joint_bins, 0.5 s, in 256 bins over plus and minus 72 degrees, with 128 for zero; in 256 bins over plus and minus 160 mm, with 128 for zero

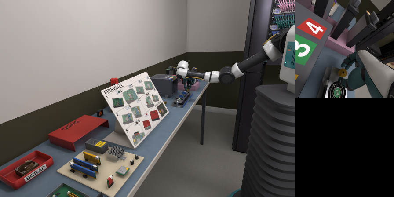R joints 44 23 51 -21 -105 100, 485 -538 55, 0 0 -100, -51 -86 0, 29, tips 14 25 124, 23 69 125, 7 69 125, -10 41 57, -22 42 52. Torso joints 395. Base. Camera 563 854 479, 17 -92 -34, -99 -16 -6

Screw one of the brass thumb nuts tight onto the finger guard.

90 148 183 167 161 56 91 128 128 128 128 128 128 128 128 128 128 127 133 128 127 131 128 128 128 128
